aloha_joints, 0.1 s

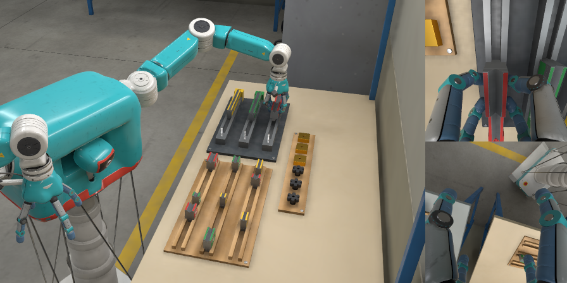R joints 115 81 -76 109 123 -104 -34, 375 -293 1145, 0 -1 -100, 0 100 -1, 126, tips 0 -73 123, 72 0 123, 0 72 123, -72 0 123. L joints 75 113 -90 80 -68 79 -130, 306 703 948, -1 -1 -100, -33 -94 1, 36, tips 0 23 122, 26 0 122, 0 -26 122, -24 0 122. Torso joints 386. Base. Camera 1140 -657 1871, -53 63 -56, 77 64 0
[1.302, 1.979, -1.571, 1.389, -1.181, 1.373, -2.269, 0.28, 0.000, 0.023, 0.122, 0.026, 0.000, 0.122, 0.000, -0.026, 0.122, -0.024, 0.000, 0.122, 2.001, 1.416, -1.323, 1.895, 2.142, -1.823, -0.590, 1.00, 0.000, -0.073, 0.123, 0.072, 0.000, 0.123, 0.000, 0.072, 0.123, -0.072, 0.000, 0.123, 0.386, 0.000, 0.000, 0.000]

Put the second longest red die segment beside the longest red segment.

[1.297, 1.979, -1.574, 1.397, -1.182, 1.363, -2.263, 0.17, 0.000, -0.003, 0.107, -0.012, 0.000, 0.097, 0.002, 0.011, 0.097, 0.012, 0.000, 0.097, 2.000, 1.418, -1.323, 1.896, 2.142, -1.822, -0.591, 1.00, 0.000, -0.073, 0.123, 0.072, 0.000, 0.123, 0.000, 0.072, 0.123, -0.072, 0.000, 0.123, 0.386, 0.000, 0.000, 0.000]
